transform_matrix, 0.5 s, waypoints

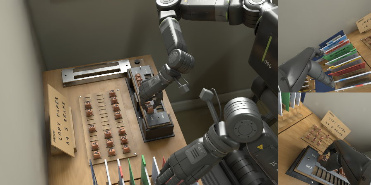R 463 -152 107, 0 0 -100, 99 -16 0, 6, tips 15 32 124, 16 61 125, 7 45 63, -10 43 56, -22 41 51. L 551 230 324, -1 0 -100, -100 0 1, 96, tips 15 12 123, 21 -106 124, 4 -106 125, -13 -107 122, -28 -104 102. Base. Camera 777 508 1015, -25 -61 -75, -93 37 1
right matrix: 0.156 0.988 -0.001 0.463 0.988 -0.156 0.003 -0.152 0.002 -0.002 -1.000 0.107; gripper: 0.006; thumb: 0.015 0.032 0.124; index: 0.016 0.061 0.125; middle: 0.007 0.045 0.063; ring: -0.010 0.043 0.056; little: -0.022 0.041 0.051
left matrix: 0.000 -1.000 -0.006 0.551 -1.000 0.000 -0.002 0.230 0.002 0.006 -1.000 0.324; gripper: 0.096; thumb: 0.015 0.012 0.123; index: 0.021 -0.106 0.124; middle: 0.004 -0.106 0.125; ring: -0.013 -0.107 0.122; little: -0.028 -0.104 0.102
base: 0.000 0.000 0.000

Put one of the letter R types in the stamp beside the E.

right matrix: 0.164 0.986 -0.005 0.463 0.986 -0.164 -0.004 -0.153 -0.005 -0.004 -1.000 0.102; gripper: 0.000; thumb: 0.016 0.045 0.119; index: 0.018 0.048 0.121; middle: 0.007 0.044 0.064; little: -0.021 0.041 0.052
left matrix: 0.000 -1.000 -0.005 0.551 -1.000 0.000 -0.002 0.230 0.002 0.005 -1.000 0.324
